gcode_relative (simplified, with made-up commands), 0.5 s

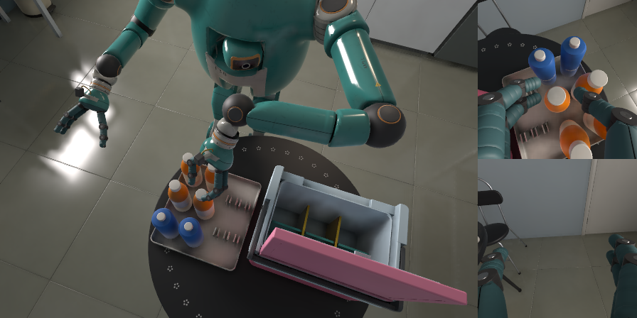R 466 -387 870, 94 -1 -35, -1 -100 -1, 126, tips 0 -75 146, 12 74 147, -12 74 147. L 530 34 938, 57 -23 -78, -43 -90 -5, 42, tips 0 30 145, 12 -29 146, -12 -29 146. Base. Camera 755 187 1619, -44 -11 -89, -31 95 3

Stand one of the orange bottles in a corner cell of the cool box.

T2 G91 G1 X0.0 Y0.2 Z-14.1 A0.0 B0.0 C0.0 S41.4
